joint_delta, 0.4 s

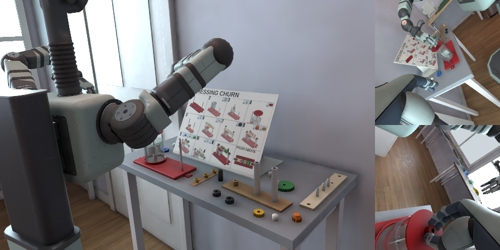R joints 128 31 61 113 25 -35 -94, 393 -4 152, 3 6 -100, -27 96 5, 12, tips 12 27 104, 20 50 105, 5 53 105, -8 36 47. L joints 157 55 27 81 75 -67 -149, 419 381 228, -1 -1 -100, -17 98 -1, 81, tips 12 11 103, 20 -90 104, 5 -89 105, -8 -34 55. Torso joints 680. Base. Camera -477 -715 469, 81 51 -27, 52 -85 -7

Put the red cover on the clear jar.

R476494482509487533483488t501513495i499494498m500493497r500500500 Lt500500500i500499500m500500500r500500500 B500500500
